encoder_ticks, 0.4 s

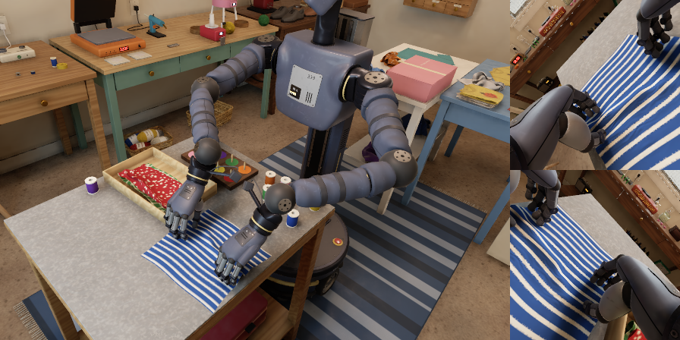R joints 79 -2 -88 53 52 -58 50, 685 88 795, 1 0 -100, 97 25 1, 35, tips 15 24 124, 21 72 125, 4 75 125, -12 71 121, -27 72 109. L joints 76 45 -83 76 65 -49 27, 686 265 795, 2 -1 -100, -98 19 -2, 31, tips 15 -26 124, 21 -72 126, 4 -73 125, -13 -73 122, -28 -74 109. Torso joints 574. Base. Camera 1101 669 1525, -61 -53 -59, -69 72 7
2948,2026,1041,2650,2639,1388,2616,35,15,24,124,21,72,125,4,75,125,-12,71,121,-27,72,109,2909,2560,1100,2916,2787,1489,2355,31,15,-26,124,21,-72,126,4,-73,125,-13,-73,122,-28,-74,109,574,0,0,2048

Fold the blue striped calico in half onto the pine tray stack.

2944,2032,1038,2663,2632,1387,2627,25,15,27,124,21,70,125,4,71,125,-12,66,122,-27,68,109,2904,2565,1098,2924,2783,1487,2360,17,16,-38,122,21,-64,124,4,-69,124,-13,-66,122,-28,-68,109,574,0,0,2048
